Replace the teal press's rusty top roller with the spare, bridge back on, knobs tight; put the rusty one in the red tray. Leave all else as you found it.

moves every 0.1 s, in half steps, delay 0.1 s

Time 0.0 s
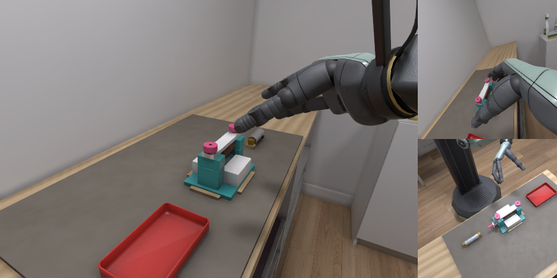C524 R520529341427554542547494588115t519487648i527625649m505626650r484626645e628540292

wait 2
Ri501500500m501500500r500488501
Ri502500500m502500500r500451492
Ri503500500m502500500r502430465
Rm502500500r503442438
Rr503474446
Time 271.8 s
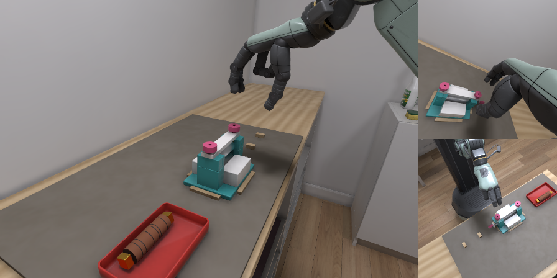C524 R528529382481597517428475564070t520512649i531601650m508601649r487549580e617535315

R560466541517464504500
R542474528514474503500
R525484518509484501500
R512492508504492498500
hold
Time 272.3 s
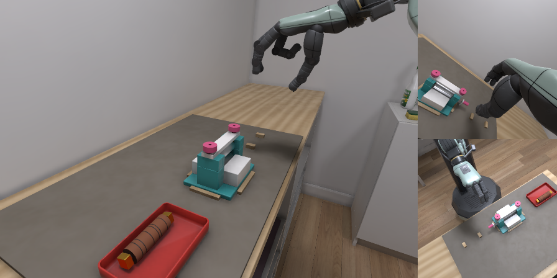C524 R539523389474594522416467544070t520512649i531601650m508601649r487549580e623536319

hold
hold
hold
hold
hold
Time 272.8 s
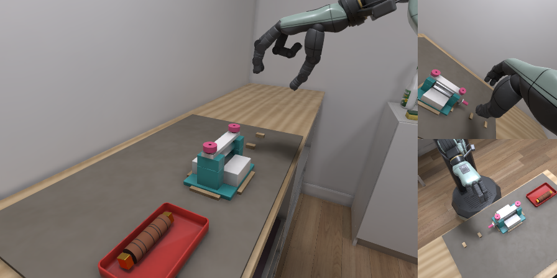C524 R539523389475594522416467544070t520512649i531601650m508601649r487549580e623536319

hold
hold
hold
hold
hold
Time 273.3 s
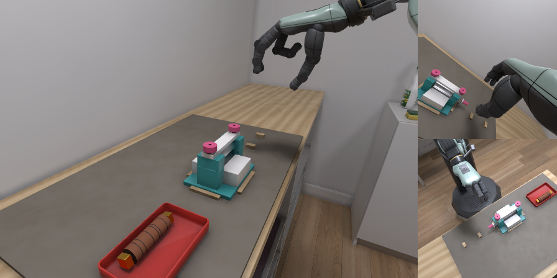C524 R539523389475594522416467544070t520512649i531601650m508601649r487549580e623536319

done
